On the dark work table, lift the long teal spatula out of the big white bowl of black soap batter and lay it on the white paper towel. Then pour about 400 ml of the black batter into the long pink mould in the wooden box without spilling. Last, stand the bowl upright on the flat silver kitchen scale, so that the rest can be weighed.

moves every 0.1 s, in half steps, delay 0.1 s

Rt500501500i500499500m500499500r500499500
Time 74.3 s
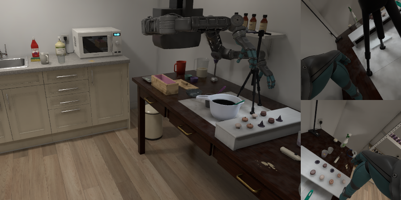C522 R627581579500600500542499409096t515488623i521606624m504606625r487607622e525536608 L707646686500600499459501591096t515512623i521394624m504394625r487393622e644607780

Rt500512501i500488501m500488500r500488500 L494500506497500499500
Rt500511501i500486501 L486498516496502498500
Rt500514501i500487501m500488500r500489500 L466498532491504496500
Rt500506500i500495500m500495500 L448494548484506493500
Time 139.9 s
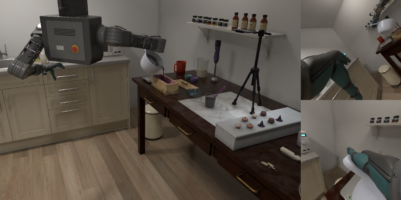C522 R489613804471582549566480572000t565597577i522548559m505547559r488545579e514574676 L323642737529576558457564436096t515512623i521394624m504394625r487393622e311599610

R501492502497500495500
Rr500499497e502498499
R503494501498500497500e501498497
R504494500e502496496
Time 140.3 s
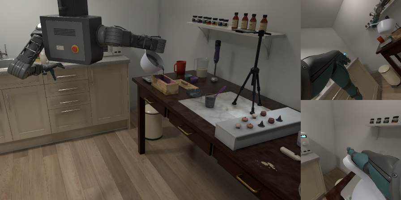C522 R489612804471582550566479572000t565597577i522548559m505547559r488544579e514575675 L323642737528576558457564436096t515512623i521394624m504394625r487393622e311599610

Rr500499497e503492498
R504492500496500498500i501501497e502494496
R504492500e502492496
R503492498m501501497r500499497e504488495
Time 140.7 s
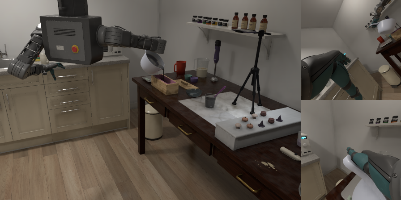C522 R490612804470581551566479572000t565597577i523548559m505547559r489543578e514575675 L323642737528576558457564437096t515512623i521394624m504394625r487393622e311599610

R503492498495500496500e503488498
Re503494498
Rm500501497r500499497e502494499
R503494501495502496500i500501497e501496497
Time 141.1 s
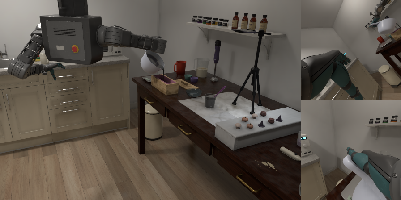C522 R490612803469580551566479572000t565597577i523548559m505547558r489543578e514575674 L323642737529576558457564436096t515512623i521394624m504394625r487393622e311599610

Re500494500
R500496500495500496500m500501497r500499497e502490499
R500496500r500499497e502490499
Rr500499497e500494500
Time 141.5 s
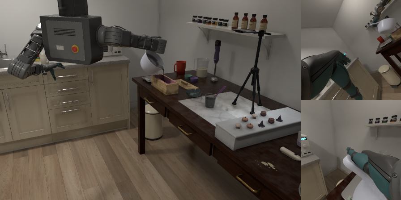C522 R490612803469580552567479572000t565597577i523548558m505546557r489542577e514575674 L323642737528576558457564436096t515512623i521394624m504394625r487393622e311599610

Rm500501497e499494503
Ri500501497r500499497e501492502
Re503492501
Rm500501497r500499497e503490501
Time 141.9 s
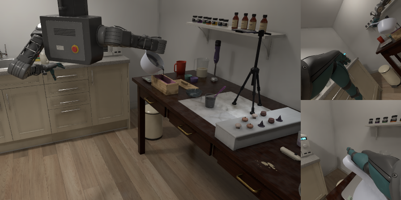C522 R490612803469580552567479572000t565597577i523547558m505546557r489542577e514575674 L323642737529576558457564436096t515512623i521394624m504394625r487393622e312599610

Re503492501
Rr500499497e499494503
Rm500501497e503492501
Rr500499497e503492501
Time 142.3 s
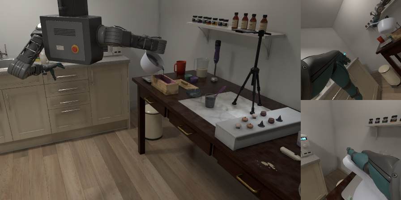C522 R490612803469580552567479572000t565597577i523547558m505546557r489541576e514576674 L323642737528576558457564436096t515512623i521394624m504394625r487393622e311599610

R501494502497500495500e502490499
R499494503499500494500r500499497e500494500
R499494503499500494500m500501497r500499497e501496497
R499496503500498496500e501498497
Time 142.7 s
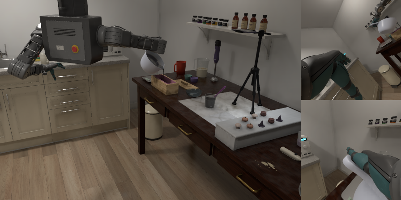C522 R490612804470579553566478571000t565597577i523547558m505546556r489540575e514576674 L323642737528576558457564436096t515512623i521394624m504394625r487393622e311599610

R501496502r500499497e500498500
R503496501497500495500e502492499
Rr500499497e503492501
Rm500501497e503492501
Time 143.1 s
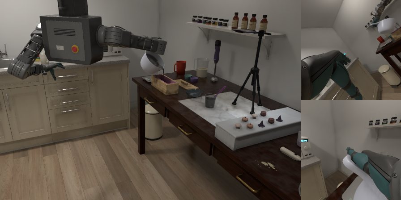C522 R490612804470578555566476571000t565597577i523547558m505545556r489540575e514577673 L323642737529576558457564437096t515512623i521394624m504394625r487393622e311599610

Rr500499497e499494503
Re499494503
Rr500499497e499494503
Re503492501
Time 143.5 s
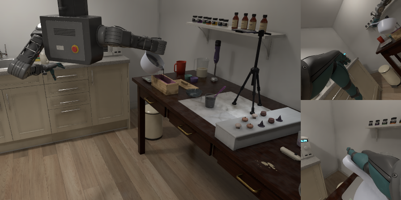C522 R490612804470578555566476571000t565597578i523547557m505545555r489539574e514577673 L323642737528576558457564436096t515512623i521394624m504394625r487393622e311599610

Rr500499496e503490501
Re503490501
Re503490501
R501494502497500495500e501490502
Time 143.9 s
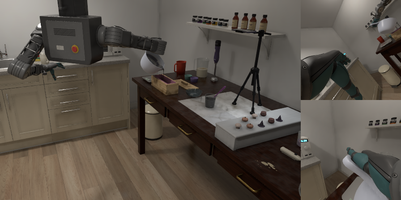C522 R490612804470578555566476571000t565597578i523547557m505545555r489539574e514577673 L323642737528576558457564436096t515512623i521394624m504394625r487393622e312599610

Re502494499
R499494503499500494500e501496497
Re499500498
R498496501500500496500e500498500
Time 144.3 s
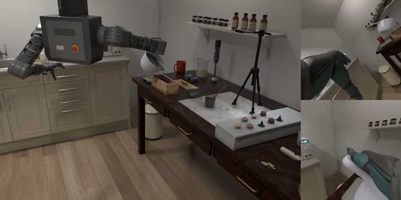C522 R490612804470577556565473571000t565597578i523547557m505545555r489539573e514577673 L323642737528576558457564436096t515512623i521394624m504394625r487393622e312599610

Re502496499
R501496502497500495500e502494499
R501494502e502490499
Re501488502
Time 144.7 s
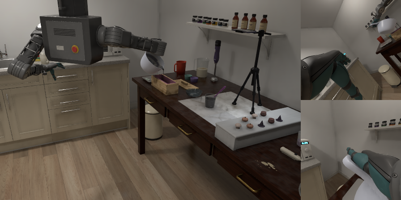C522 R489611805470576558565472570000t565597578i523547557m505545555r489538573e514578673 L323642737529576558457564436096t515512623i521394624m504394625r487393622e311599610

Re503492501
Re503494501
Re503494501
Re503494501
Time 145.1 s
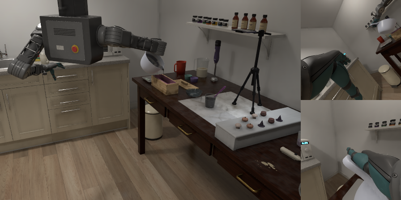C522 R489611805470576558565472570000t565597578i523547557m505545555r489538573e514578673 L323642737529576558457564436096t515512623i521394624m504394625r487393622e311599610

R500496500497500495500e502494499
Re500498500
R503494501497500495500e500498500
R503492501497500495500e502494499
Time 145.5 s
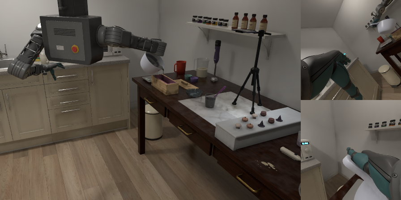C522 R489612805471576559565471570000t565597578i523547557m505545555r489538573e514579673 L323642737529576558457564436096t515512623i521394624m504394625r487393622e312599610

Re503492498
Re501492502
Re503492501
Re503492501
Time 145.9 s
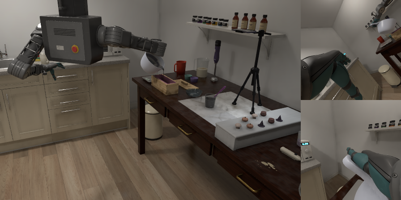C522 R490611805471575559565470570000t565597578i523547557m505545555r489538573e514579672 L323642737528576558457564436096t515512623i521394624m504394625r487393622e311599610

Re503490501
Re503490501
R500496500497500495500e503490501
Re501492502
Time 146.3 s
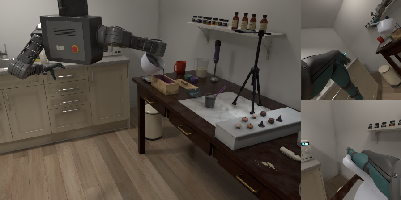C522 R489611805471575559565470570000t565597578i523547557m505545555r489538573e514579672 L323642737529576558457564436096t515512623i521394624m504394625r487393622e311599610

R501496502498502497500e500496500
R501494502e502492499
R502496499497500495500e502496496
Rr500499496e502494499
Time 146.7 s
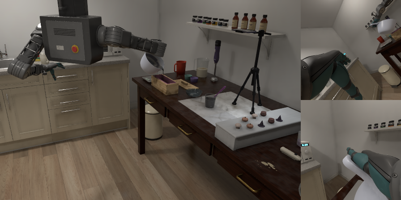C522 R489611805471574561566469569000t564597578i523547557m505545555r489538573e514580672 L323642737529576558457564436096t515512623i521394624m504394625r487393622e311599610

Re502494499
R501494502e503488501
Re502488503
Re503490501
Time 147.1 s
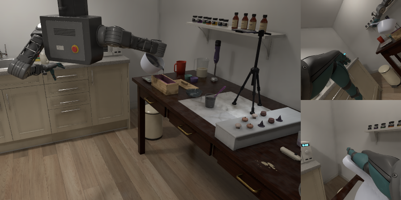C522 R489611805471574561565469569000t564597578i523547557m505545555r489538572e514580672 L323642737529576558457564436096t515512623i521394624m504394625r487393622e312599610

Re501492502
Re501492502
Re501492502
Re501492502
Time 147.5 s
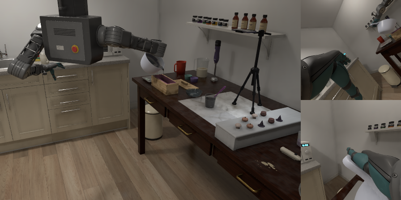C522 R490611805471574561565469569000t564597578i523547557m505545555r489538572e514580672 L323642737528576558457564436096t515512623i521394624m504394625r487393622e311599610

R500494500498500497500e502494499
Re503494498
R502496499498500497500e503492498
Re502494499
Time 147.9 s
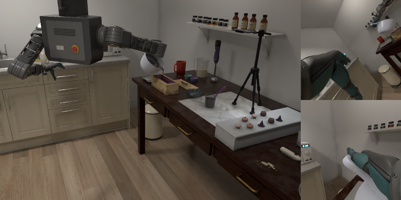C522 R489611805471573562565468569000t564597578i523547557m505545554r489538572e514581672 L323642737528576558457564436096t515512623i521394624m504394625r487393622e311599610

R503496501497500495500e502496499
R501494502499500494500e502496499
Re502494499
R500494500498502497500e502494499
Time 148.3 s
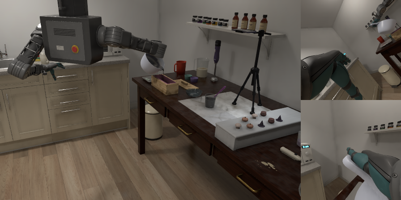C522 R490611805471572563565466568000t564597578i523547557m505545554r489538572e514582671 L323642737529576558457564436096t515512623i521394624m504394625r487393622e311599610

R502494499498502497500e502494499
R502494499498500497500e503494498
Re503492498
R496500505492500491500e497488511
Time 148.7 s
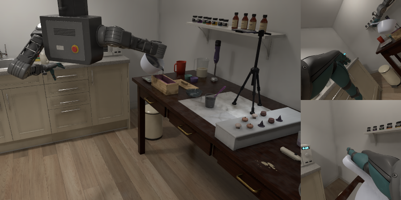C522 R490611805471571565566465567000t564597578i523547557m505545554r489537572e514582671 L323642737529576558457564436096t515512623i521394624m504394625r487393622e311599610

R487506510486500485500e493484519
R481512514483500480500e487482529
R482518516481500476500e484478535
R480522517480500475500e481478538
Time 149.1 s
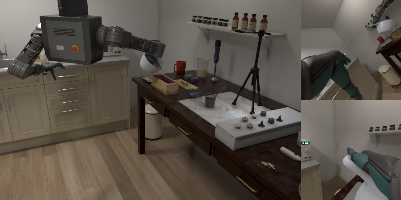C522 R487613807477577560563464569000t564597578i523547557m505545554r489537572e512581674 L323642737528576558457564436096t515512623i521394624m504394625r487393622e312599610

R482524516479500473500e478480537
R484526512479500473500e477482535
R487528510478500476500e477486531
R491520508482500478500e479490527
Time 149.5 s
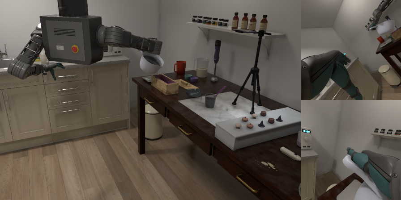C522 R484620809490586551557463574000t564597578i523547557m505545554r489537572e508579681 L323642737528576558457564436096t515512623i521394624m504394625r487393622e311599610

R493512504486500485500e485492518
R499502503491502489500e494490506
Re496492505
Re501492502
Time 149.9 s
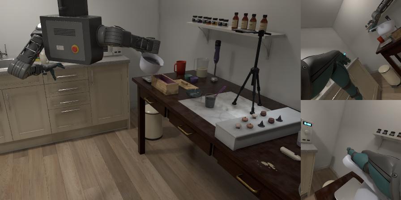C522 R483623810496589546555464575000t564597577i523547557m505545554r489537573e505579685 L323642737528576558457564436096t515512623i521394624m504394625r487393622e312599610

R500496500495500496500e502490499
Re501490502
hold
B501499501
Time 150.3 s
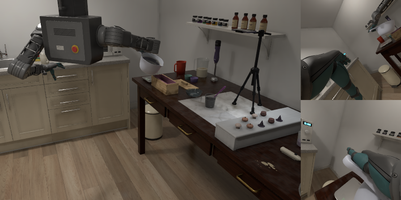C522 R483623810495589546555464575000t564598577i523547557m505545554r489537573e505578685 L323642737529576558457564436096t515512623i521394624m504394625r487393622e311599610

B507493507
R503494501 B518483519
Rr500500496 B529472532
B534465539
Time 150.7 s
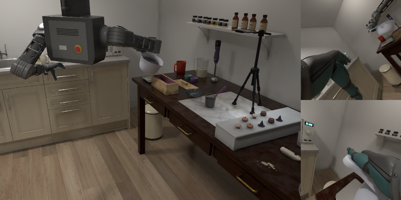C522 R482624816494589546552464577000t563598577i523547557m505545554r489537573e508578690 L325642737526576559459564435096t515512623i521394624m504394625r487393622e316599610

B532464538
B525470531
B515482518
hold
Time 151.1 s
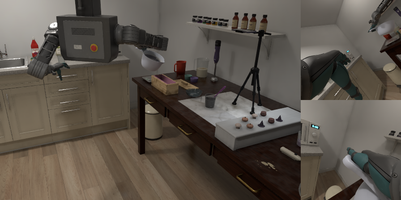C522 R483623832490589545544463582000t564598577i523547557m505545555r489537573e520578710 L334642738521576561466564431096t515512623i521394624m504394625r487393622e338599610

hold
hold
hold
hold
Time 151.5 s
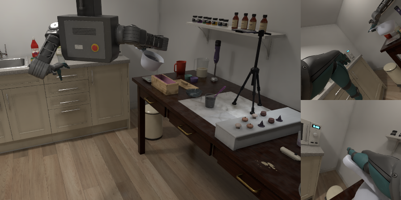C522 R482623832489589545544464582000t563598577i523547557m505545555r489537573e521578712 L333642737520576561466564431096t515512623i521394624m504394625r487393622e340599610

hold
hold
R500498500495498491500
R501502502494494490500
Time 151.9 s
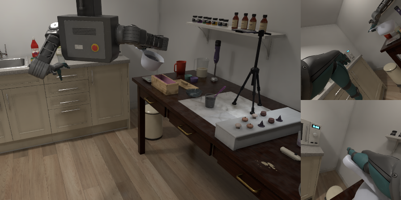C522 R482623832489589545544464582000t564598577i523547557m505545554r489537573e521578711 L333642738520576561466564431096t515512623i521394624m504394625r487393622e340599610

R503508501493490488500
R502514499492486484500
R502522499492482479500
R500524500491478477500
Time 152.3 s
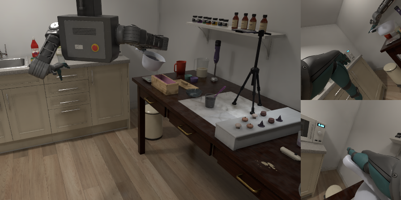C522 R482626832492590542535463586000t564598577i523547557m505545554r489537573e521578712 L333642738520576561466564431096t515512623i521394624m504394625r487393622e340599610

R498526501491478477500
R498524501491478477500
R499526498491478477500e496490505
R502526499491478477500e496486505
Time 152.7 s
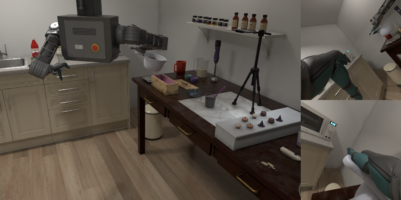C522 R482633832496593538516463592000t564598577i523547557m505545555r489537573e520578712 L333642738520576561466564431096t515512623i521394624m504394625r487393622e340599610

R503528498491478477500e494488506
R503530498494476478500e496488505
R509534495495476480500e498490504
R512536493496476482500e499490503
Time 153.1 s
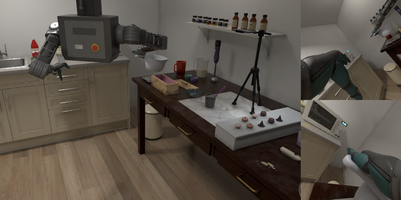C522 R483640831501594534496466594000t564598577i523547557m505545555r489537573e520577713 L333642738520576561466564431096t515512623i521394624m504394625r487393622e340599610

R515536493497478483500e500492500
R515538493498482485500e496498505
R510538494499486487500e493502504
R505536497498492489500e489508505
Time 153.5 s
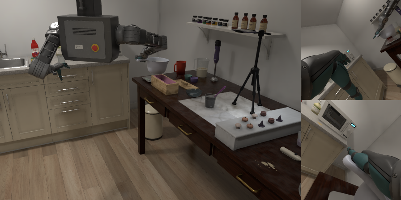C522 R486649829502594534480467592000t564598577i523547557m505545555r489537573e519578713 L333642738520576561466564431096t515512623i521394624m504394625r487393622e340599610

R502532499498496489500e487512506
R501524502e487512506
R501516502e491508501
R501508502e494504501
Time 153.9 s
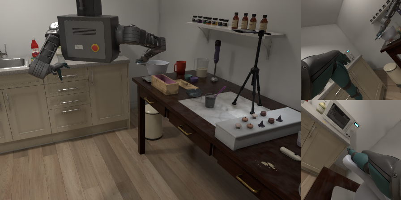C522 R486656829503594533477468592000t564598577i523547557m505545555r489537573e517581713 L333642738520576561466564431096t515512623i521394624m504394625r487393622e340599610

R501500502500500493500e498498501
Re499496503
Re499498503
Re499496503
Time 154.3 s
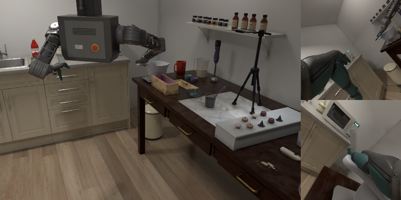C522 R486658829502594534477468592000t564598577i523547557m505545555r489537573e516582713 L333642738520576561466564431096t515512623i521394624m504394625r487393622e340599610

R501496502502500492500e499496503
hold
hold
R500498500499500491500
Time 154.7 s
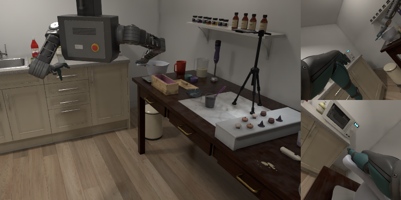C522 R486658829503594535477466591000t564598577i523547557m505545555r489537573e516582713 L333642738520576561466564431096t515512623i521394624m504394625r487393622e340599610

R500504500
R498510501501500490500
R499514503
R501514502501500490500
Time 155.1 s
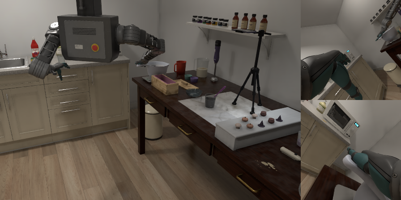C522 R486660829504593536477466591000t564598577i523547557m505545555r489537573e516584713 L333642738520576561466564431096t515512623i521394624m504394625r487393622e340599610

R501512502
R501510502
R498508501500500493500
R498506501
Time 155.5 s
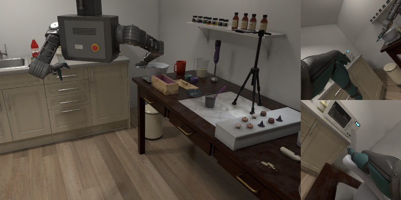C522 R486663829505593536476466591000t564598577i523547557m505545555r489537573e514587713 L333642738520576561466564431096t515512623i521394624m504394625r487393622e340599610

hold
R503502501m500502498
hold
hold
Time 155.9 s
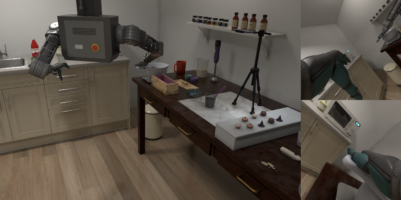C522 R486664829505593537476466591000t564598577i523547557m505545554r489537572e513588713 L333642738520576561466564431096t515512623i521394624m504394625r487393622e340599610

hold
R501502502501500502500i500501498m500501498
R501500502i500498509m500498511r500504507
R500498500i499508532m500506536r499521526
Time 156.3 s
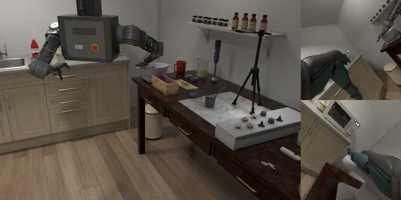C522 R486664830503593537477465591000t564597578i523547557m505545554r489537571e513589713 L333642738520576561466564431096t515512623i521394624m504394625r487393622e340599610

Ri500530546m500536555r498534530
R500500500i500537537m500542544r498531523
R499502498m500533521r499519510
R499500498m500515504r499511504
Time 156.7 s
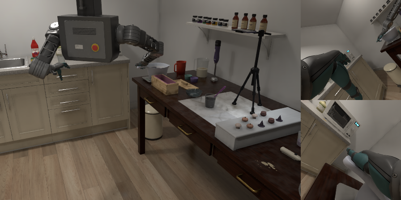C522 R486663830504593537477465591000t564596579i522575604m505577610r487570603e513588713 L333642738520576561466564431096t515512623i521394624m504394625r487393622e340599610

Rm500504500
R497500499
Rt502499501
hold
